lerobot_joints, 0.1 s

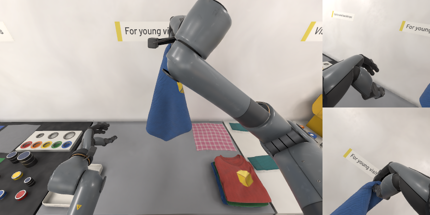R joints 70 37 -34 117 13 -91 56, 612 -41 1383, 70 6 -71, 71 3 70, 0, tips 17 44 121, 24 57 124, 6 56 124, -13 52 121. L joints -18 9 -12 135 -12 -38 75, 534 224 1057, 73 -51 -45, -66 -69 -30, 48, tips 17 -14 124, 26 -79 125, 6 -79 125, -15 -79 121. Torso joints 694. Base. Head 0 35. Camera 138 0 1466, 82 0 -57, 0 -100 0
{"right_j1.pos": 69.7, "right_j2.pos": 36.8, "right_j3.pos": -34.0, "right_j4.pos": 116.9, "right_j5.pos": 12.8, "right_j6.pos": -90.6, "right_j7.pos": 56.4, "right_grip.pos": 0, "right_thumb_x.pos": 16.8, "right_thumb_y.pos": 44.2, "right_thumb_z.pos": 120.6, "right_index_x.pos": 24.4, "right_index_y.pos": 57.0, "right_index_z.pos": 124.1, "right_middle_x.pos": 5.6, "right_middle_y.pos": 56.3, "right_middle_z.pos": 123.7, "right_ring_x.pos": -13.0, "right_ring_y.pos": 52.0, "right_ring_z.pos": 121.0, "left_j1.pos": -17.8, "left_j2.pos": 8.6, "left_j3.pos": -11.5, "left_j4.pos": 135.2, "left_j5.pos": -12.3, "left_j6.pos": -38.5, "left_j7.pos": 75.3, "left_grip.pos": 50, "left_thumb_x.pos": 16.6, "left_thumb_y.pos": -14.4, "left_thumb_z.pos": 123.7, "left_index_x.pos": 26.5, "left_index_y.pos": -79.0, "left_index_z.pos": 124.7, "left_middle_x.pos": 5.6, "left_middle_y.pos": -79.4, "left_middle_z.pos": 124.6, "left_ring_x.pos": -15.5, "left_ring_y.pos": -79.4, "left_ring_z.pos": 121.0, "t1.pos": 694.1, "forward.pos": 0.0, "left.pos": 0.0, "turn_left.pos": 0.0, "pan.pos": 0.0, "tilt.pos": 35.1}

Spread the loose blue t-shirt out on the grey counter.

{"right_j1.pos": 69.6, "right_j2.pos": 36.9, "right_j3.pos": -34.0, "right_j4.pos": 117.0, "right_j5.pos": 12.8, "right_j6.pos": -90.6, "right_j7.pos": 56.4, "right_grip.pos": 0, "right_thumb_x.pos": 21.8, "right_thumb_y.pos": 69.7, "right_thumb_z.pos": 106.7, "right_index_x.pos": 22.5, "right_index_y.pos": 38.4, "right_index_z.pos": 115.9, "right_middle_x.pos": 5.6, "right_middle_y.pos": 47.9, "right_middle_z.pos": 120.2, "right_ring_x.pos": -13.1, "right_ring_y.pos": 52.1, "right_ring_z.pos": 121.0, "left_j1.pos": -19.7, "left_j2.pos": 3.2, "left_j3.pos": -14.8, "left_j4.pos": 133.6, "left_j5.pos": -20.8, "left_j6.pos": -38.4, "left_j7.pos": 83.7, "left_grip.pos": 51, "left_thumb_x.pos": 16.7, "left_thumb_y.pos": -14.2, "left_thumb_z.pos": 123.7, "left_index_x.pos": 26.4, "left_index_y.pos": -78.7, "left_index_z.pos": 124.7, "left_middle_x.pos": 5.6, "left_middle_y.pos": -78.9, "left_middle_z.pos": 124.6, "left_ring_x.pos": -15.4, "left_ring_y.pos": -79.0, "left_ring_z.pos": 121.1, "t1.pos": 694.4, "forward.pos": 0.0, "left.pos": 0.0, "turn_left.pos": 0.0, "pan.pos": 0.0, "tilt.pos": 35.2}
